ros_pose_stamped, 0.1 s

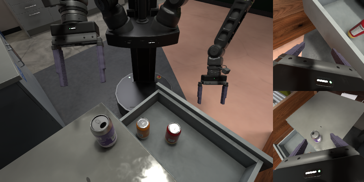R 694 -142 463, 65 8 -76, 13 -99 0, 96. L 483 378 92, 59 -1 -81, 0 -100 0, 110. Camera 967 33 729, -66 -7 -75, -5 100 -5
right_pose: {position: {x: 0.6940, y: -0.1420, z: 0.4633}, orientation: {x: -0.935, y: -0.061, z: -0.349, w: 0.022}}
right_gripper: {position: 0.0959}
left_pose: {position: {x: 0.4834, y: 0.3779, z: 0.0925}, orientation: {x: 0.951, y: -0.001, z: 0.310, w: 0.003}}
left_gripper: {position: 0.1100}

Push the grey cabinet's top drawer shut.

right_pose: {position: {x: 0.6940, y: -0.1420, z: 0.4634}, orientation: {x: -0.935, y: -0.061, z: -0.349, w: 0.022}}
left_pose: {position: {x: 0.4987, y: 0.3636, z: 0.0934}, orientation: {x: 0.951, y: -0.002, z: 0.309, w: -0.001}}
left_gripper: {position: 0.0960}
